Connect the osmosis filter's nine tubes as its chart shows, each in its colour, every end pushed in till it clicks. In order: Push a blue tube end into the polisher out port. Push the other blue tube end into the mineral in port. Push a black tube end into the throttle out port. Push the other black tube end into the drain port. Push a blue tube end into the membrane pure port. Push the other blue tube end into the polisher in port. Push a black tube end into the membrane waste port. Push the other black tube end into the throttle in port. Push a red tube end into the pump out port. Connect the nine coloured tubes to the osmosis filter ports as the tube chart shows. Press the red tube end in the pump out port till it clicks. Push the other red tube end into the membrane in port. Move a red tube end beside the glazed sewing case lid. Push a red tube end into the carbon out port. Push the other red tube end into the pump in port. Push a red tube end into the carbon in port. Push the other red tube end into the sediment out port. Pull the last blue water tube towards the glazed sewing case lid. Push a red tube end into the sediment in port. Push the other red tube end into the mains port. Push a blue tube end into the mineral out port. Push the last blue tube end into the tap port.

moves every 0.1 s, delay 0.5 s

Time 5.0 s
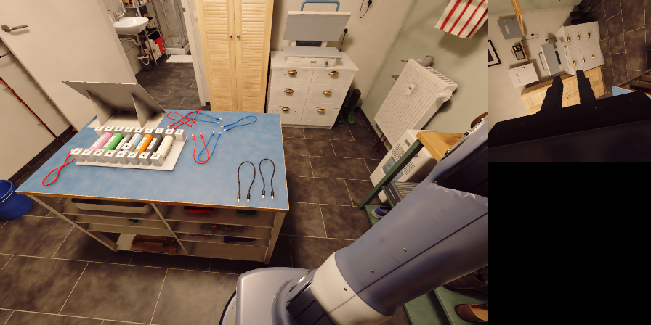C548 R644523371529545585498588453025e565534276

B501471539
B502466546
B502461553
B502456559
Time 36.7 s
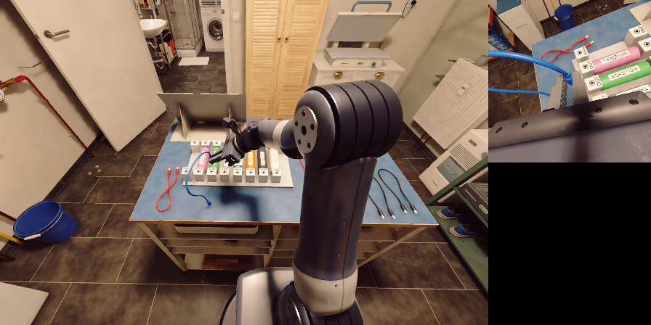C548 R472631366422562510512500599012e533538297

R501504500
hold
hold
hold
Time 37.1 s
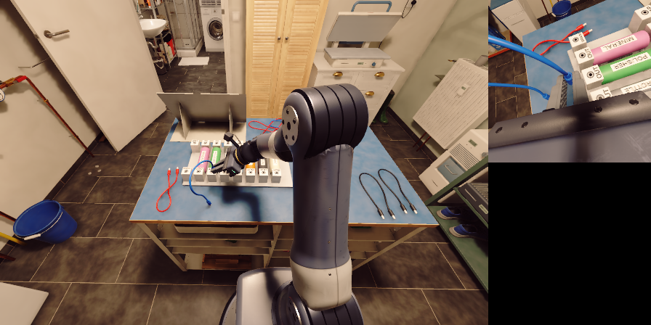C548 R472645367423563510513500599012e531543306

hold
hold
hold
R500498499
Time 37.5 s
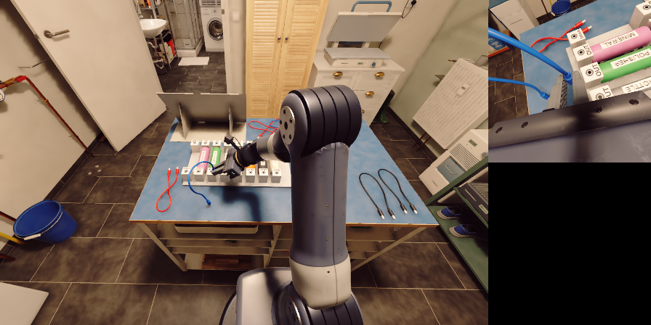C548 R472647367423563510513500599012e531545309

hold
hold
R501500499
hold
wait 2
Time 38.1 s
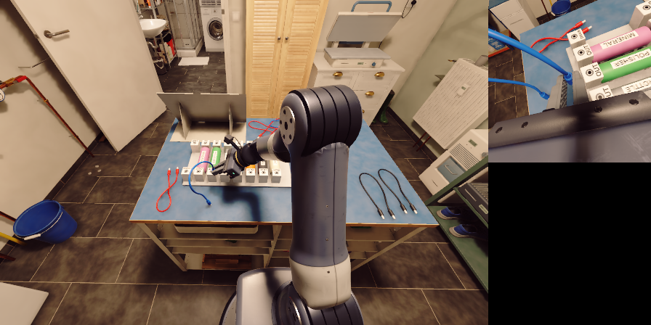C548 R472646367423563510513500599012e531544308

hold
hold
hold
hold
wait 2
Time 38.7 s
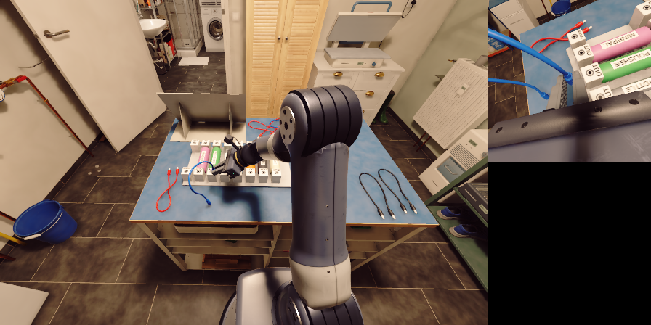C548 R472646367423563510513500599012e531544308

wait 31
R499500503
R496502508
R493505514500499500500
R492506518
R492507517
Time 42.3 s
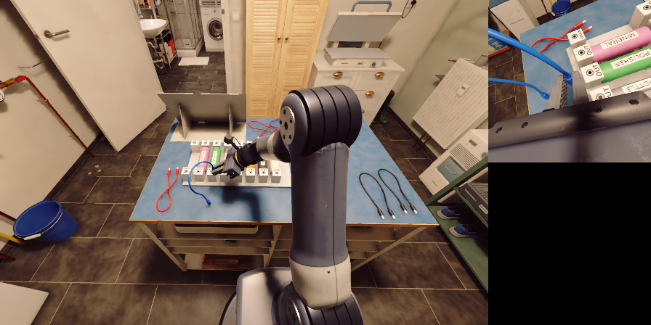C548 R472646367423563510513500599012e531544308

R494507513501500500500
R497506508
R499504503
R501502500
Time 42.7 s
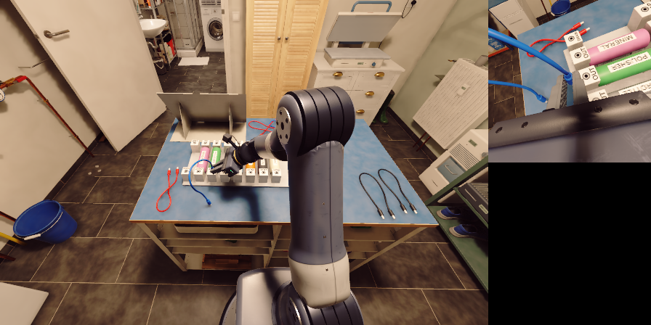C548 R470648371423563510512500599012e530547311

hold
hold
hold
R500500499
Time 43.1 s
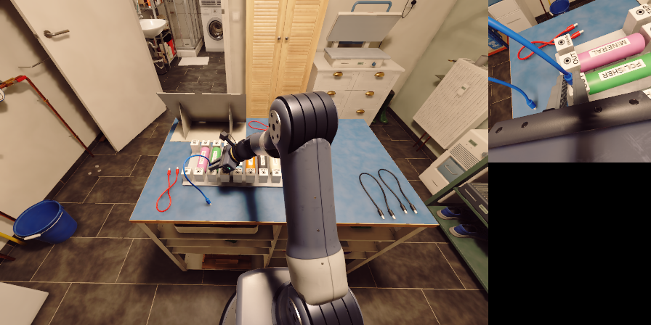C548 R467651377423563510512499599012e528551316

R500502499
R501504499500501501500
R501504499
R501505499500500500500
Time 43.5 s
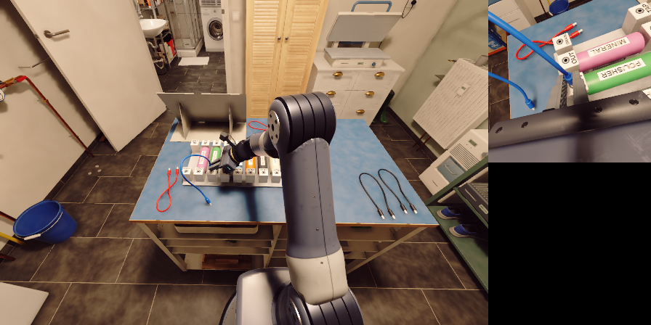C548 R467652377423563510512499599012e528551317

R500506499
R500507499
R501507499
R500509499
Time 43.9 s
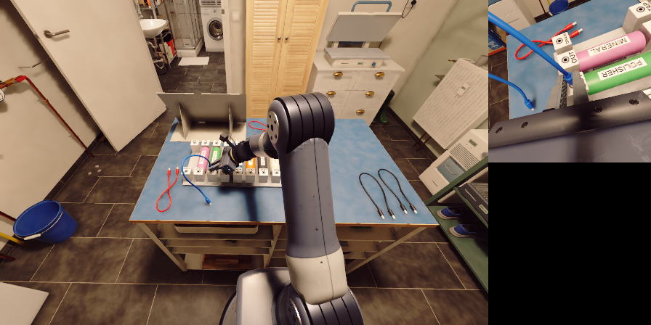C548 R467653377422562510512499599012e528552318

R500510499
R500511499
R500511499
R500513499
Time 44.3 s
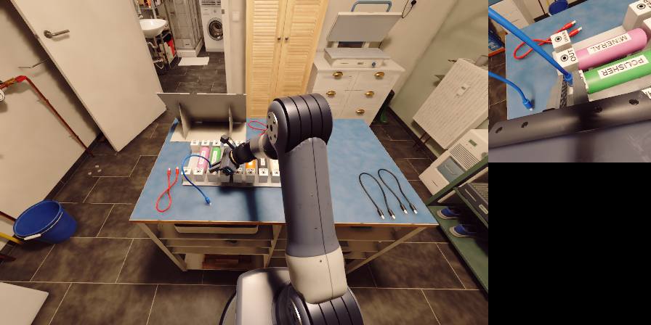C548 R467655377422562510513499599012e527553319

R500500500500500500500
R500500499500500498500
hold
R500500500500500499500
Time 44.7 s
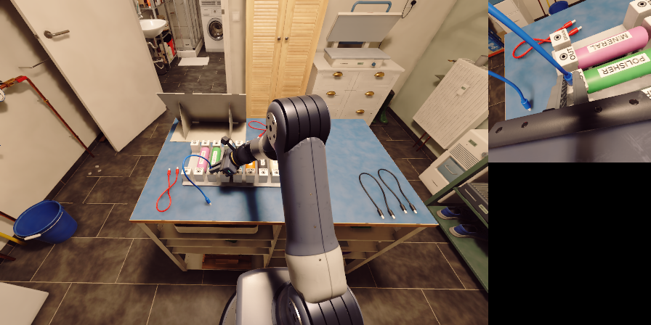C548 R467656378422561511513499599012e527554320

hold
hold
R500500499500500500513
R501501499500500499500
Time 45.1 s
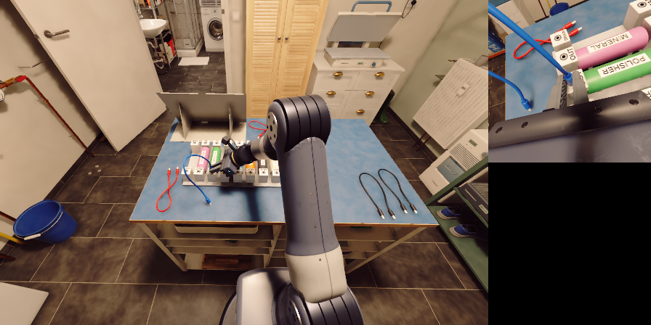C548 R467656377421561510512499599012e527554320

hold
hold
hold
R503497499
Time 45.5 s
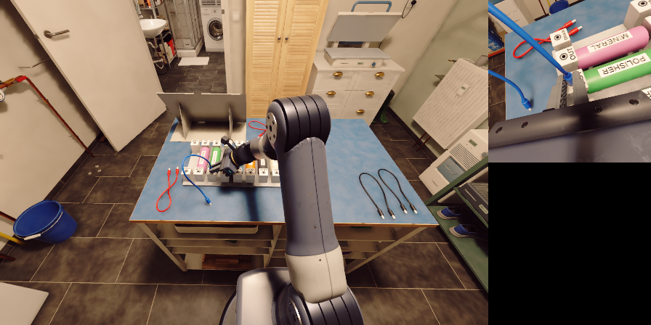C548 R467656377422562510512500599012e527554320

R506494498
R512490497
R518486496
R523483496
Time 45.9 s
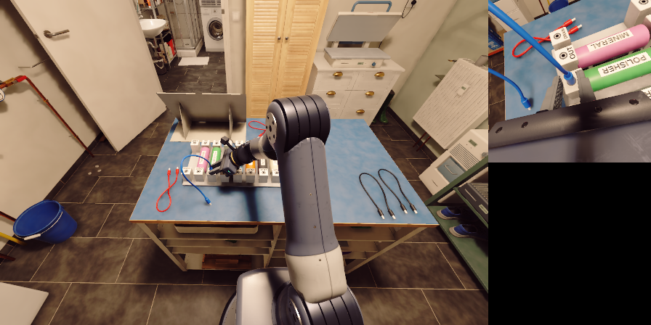C548 R467657377422562510512500599025e527554320

R525483496
R522487497
R516492497
R509496498
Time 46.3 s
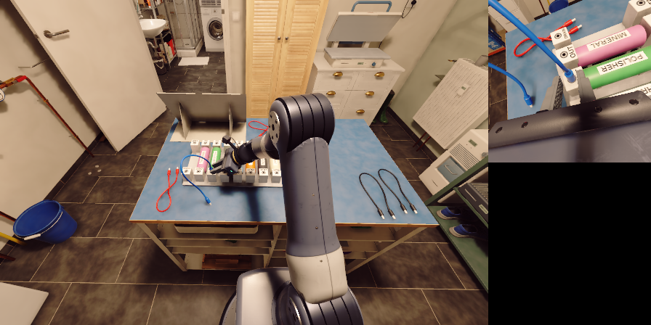C548 R470654377422562510512500599025e529552318

hold
R501499499
hold
hold
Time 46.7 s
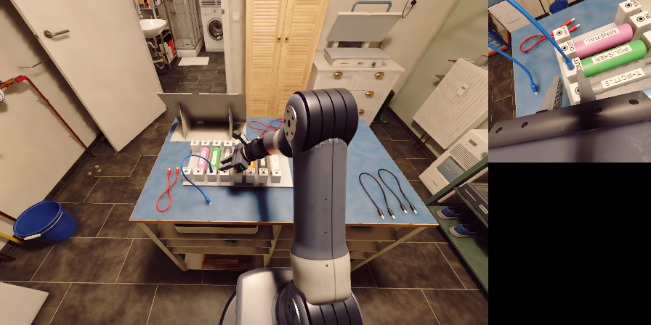C548 R480648376422562510512499599025e534548314

R500501496499500499500
R499504491497500498500
R496507482495499496500
R493510474492498494500
R492513468489499492500
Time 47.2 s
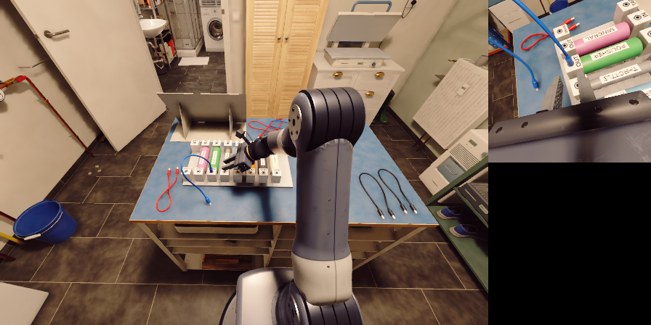C548 R482647375422562510512500599025e536547313

R493515465488499490500
R492517466488499488500
R491519470490499488500
R491520477492498489500
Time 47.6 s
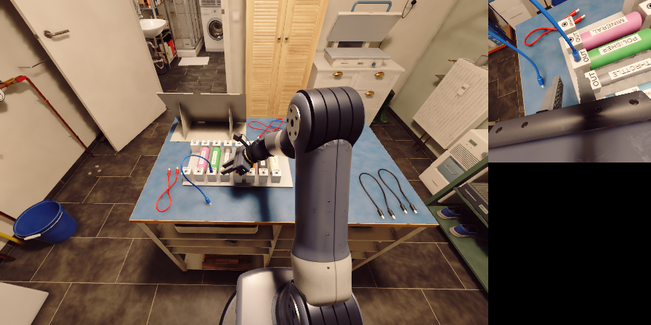C548 R480649370425566505511505599025e534546312

R490519483493497491500
R491515489495498495500
R494510494497499498500
R498505498499499499500
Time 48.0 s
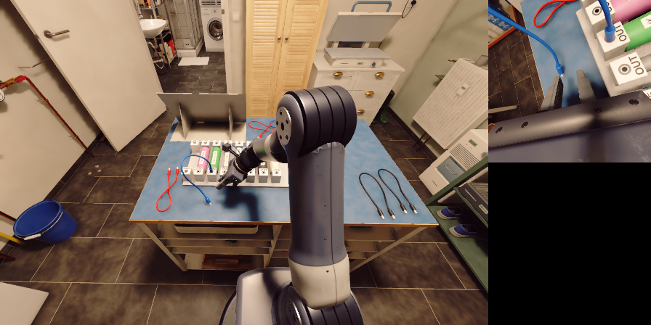C548 R477656356437577492512520597025e530545309

hold
hold
R496503499
R491507499
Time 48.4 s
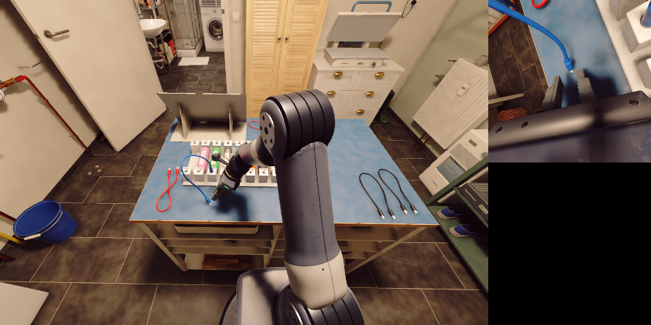C548 R473664349446582483512527595025e524548311

R488509499500500501500
R487509499
R490507499
R493505499
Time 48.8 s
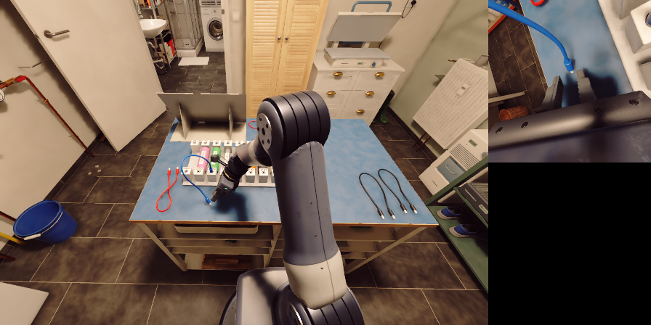C548 R472665349446583482511528595025e523549312

R497502499
hold
hold
R501499499500500500475
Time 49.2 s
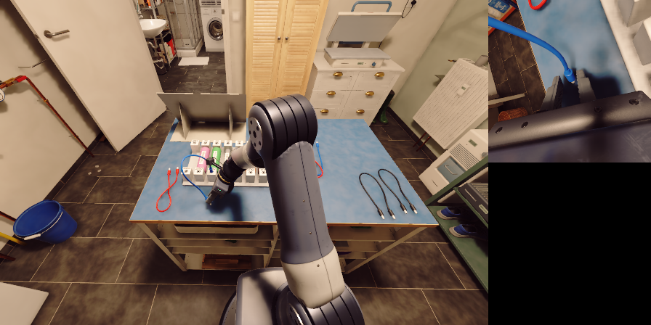C548 R467669349446582482511528595025e519551314

hold
hold
hold
hold
hold
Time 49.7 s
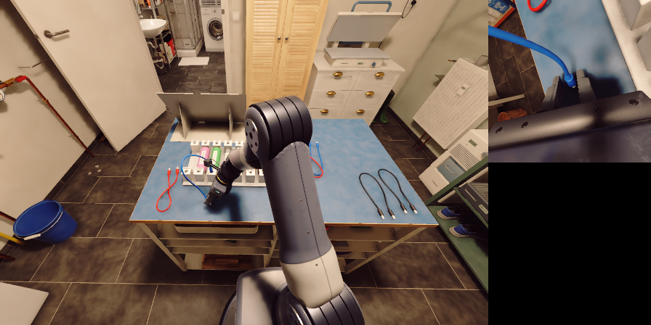C548 R465670349446582482511528595025e518552315

R501496499
R501490499
R502482499
R504475500
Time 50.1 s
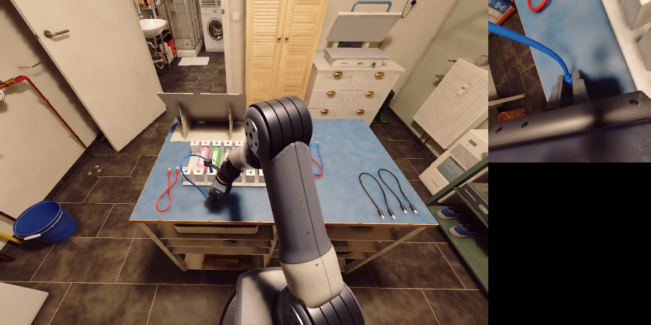C548 R465670349446582482511528595012e518552315

R508467504501500501500
R512463509
R517464516501500502500
R521469524502501502500
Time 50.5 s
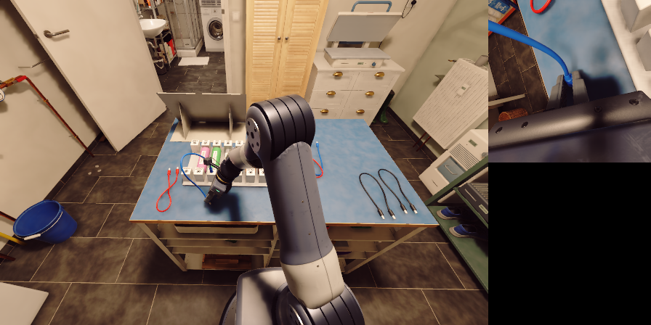C548 R465668348446582482511528595012e518551314

R523475534503501503500
R521482541504500504500
R514488548505501506500
R504492550506501507500
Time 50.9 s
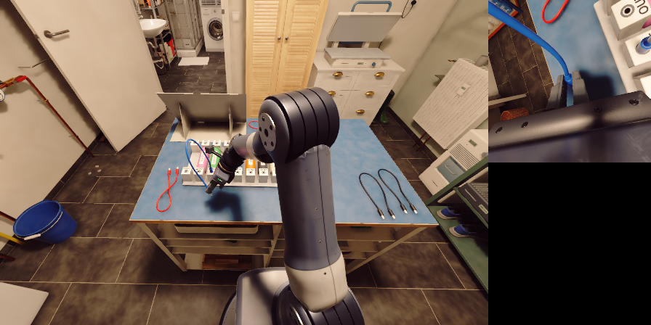C548 R469653352445582483511527596012e523545307

R492495551508502509500
R482497550509502510500
R474498548509502510500
R469499546509502510500
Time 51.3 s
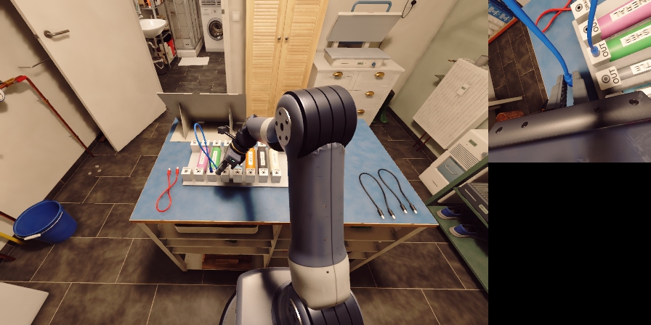C548 R478644368440579488510523597012e529545308

R467502541509502510500
R468505537509502510500
R474508530507502508500
R481510522505502506500
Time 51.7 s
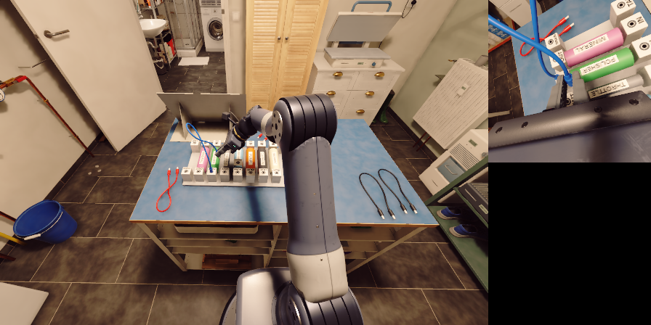C548 R473642390430572497510513599012e530554320

R488509513504502504500
R494506505
R498503501
hold
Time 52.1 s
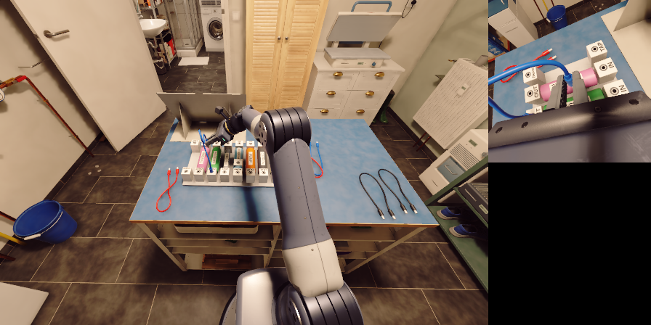C548 R459644408421561507511503599012e525566330

hold
hold
hold
hold
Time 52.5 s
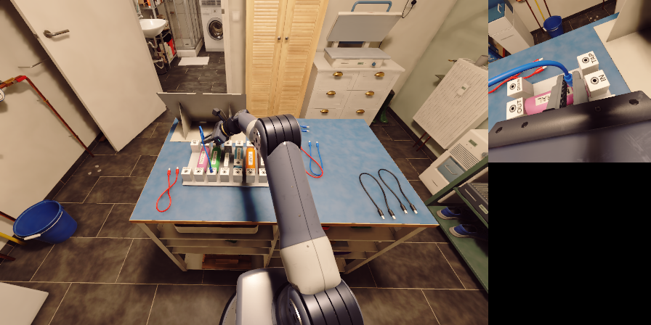C548 R454648413419557511513499599012e523574334

hold
hold
hold
hold
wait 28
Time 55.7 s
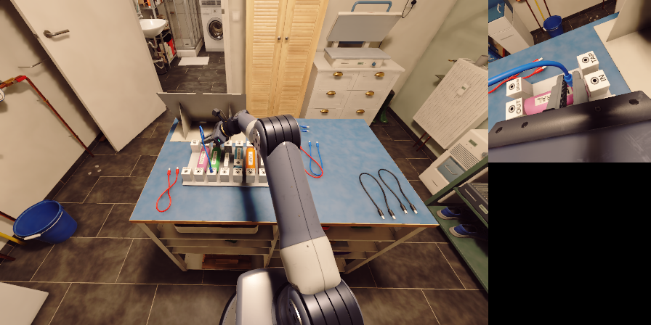C548 R454648413419557511513499599012e522574335

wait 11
R501499504
R500500509
R500502515
R500503518500500501500
R500503517
R500504514
R500504508
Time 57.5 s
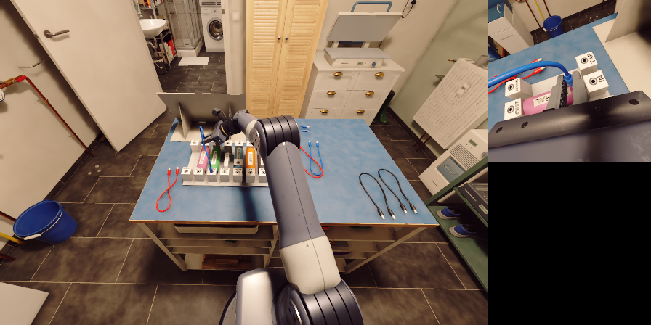C548 R454648415419557511513499599012e522575335

R501504502
hold
hold
hold
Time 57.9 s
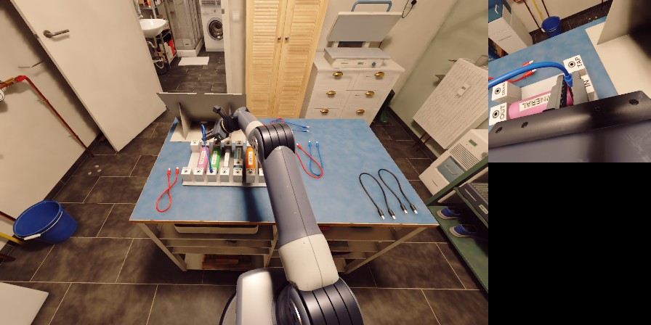C548 R454650422418557510512499599012e522583339

R500500499
R500502500
R500504500501500499500
R501504499
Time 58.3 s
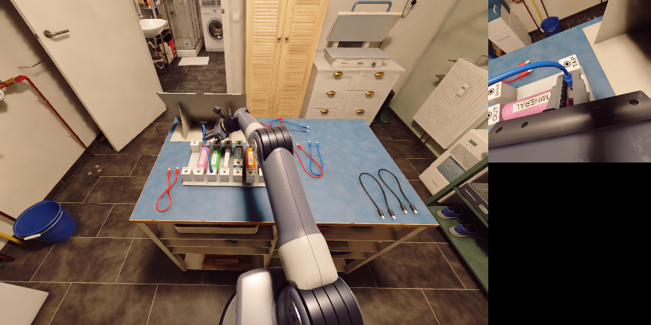C548 R454652423418557511513499599012e522587341

R501504499500500500500
R501506499
R501507499
R501508499
R501507499
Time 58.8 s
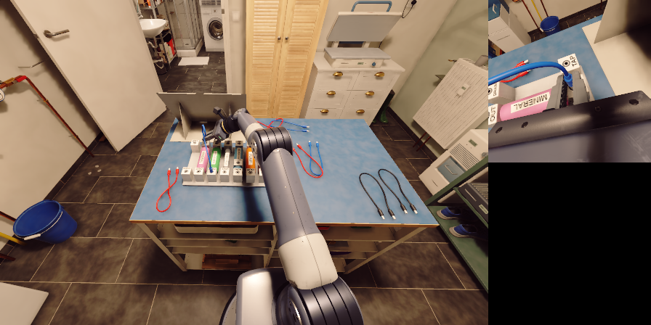C548 R453653424419557511512499599012e522588341

R501509499
R501511499
R501513499
R500514499
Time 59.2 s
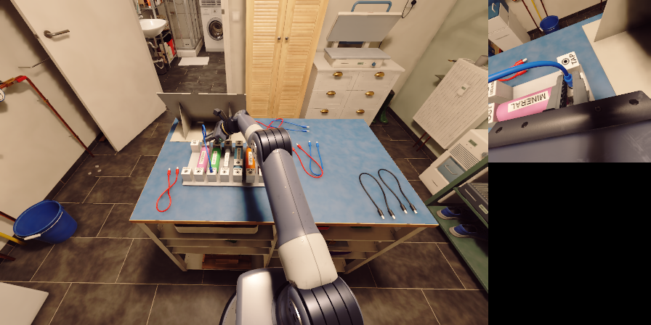C548 R453655424418557511512499599012e522589342

R500513499
R500516499
R500518499
R500500500499500498500
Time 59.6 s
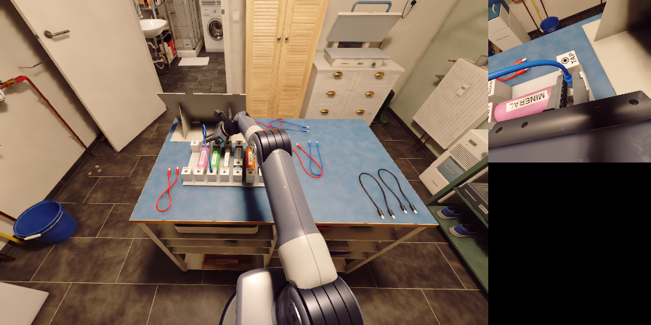C548 R453656424418556511512498599012e522590342

R500500500499500498500
hold
hold
hold
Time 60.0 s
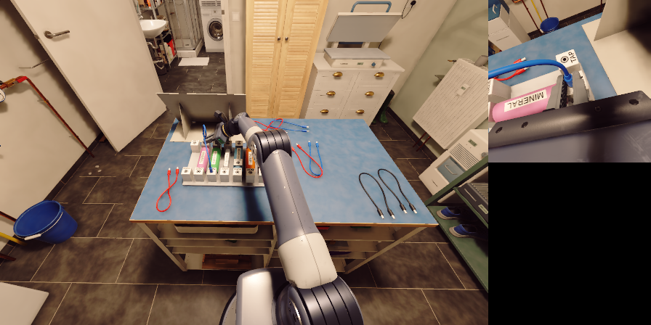C548 R453657424417555511512498599012e522591343

hold
R501499499500500500500
hold
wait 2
R501499499500500500513
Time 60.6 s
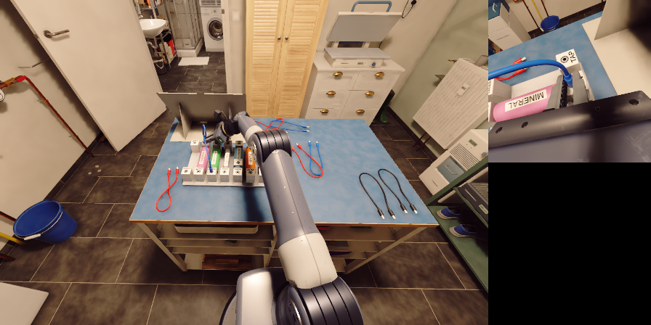C548 R453656424418556510512499599012e522590342

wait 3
R502498499
R505496498501500499500
R511493497
R518488497
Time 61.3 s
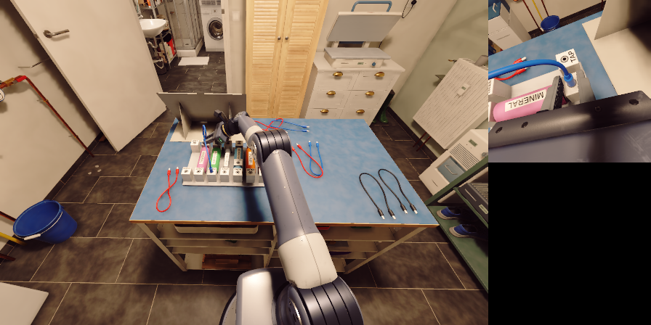C548 R453657424418556510512500599025e522590342

R524484496
R527481496
R525482496
R519487496
R513491497
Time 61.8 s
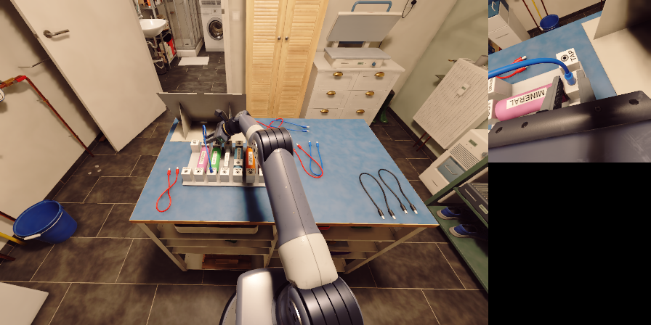C548 R456655423419557511512499599025e523588341

hold
hold
hold
hold
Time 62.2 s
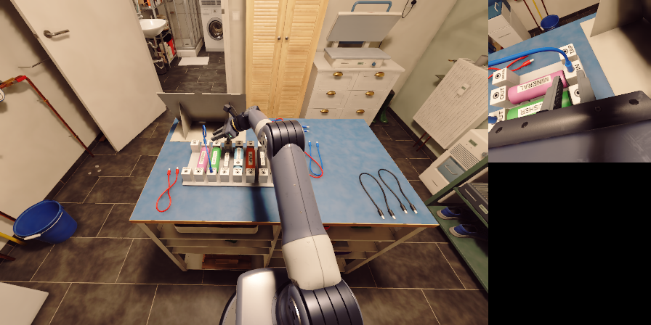C548 R466648422419557511512498599025e528580339

R507498498499501499500
R515496497497503498500
R527493495495505496500
R537492493493506494500
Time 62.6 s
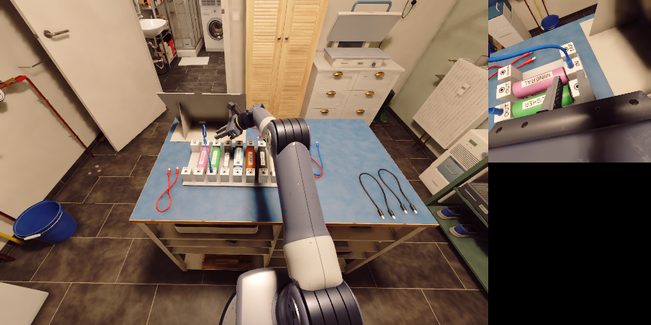C548 R469646422419557511512499599025e530578339

R547491490491508492500
R553491487490509491500
R556491485489509490500
R556493484488509490500
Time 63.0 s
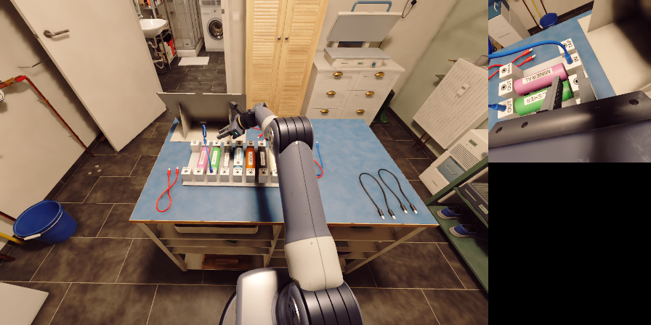C548 R473645421420559511515501599025e531577338

R555494482489509491500
R555495481489509491500
R556496479489510490500
R554497479489510490500
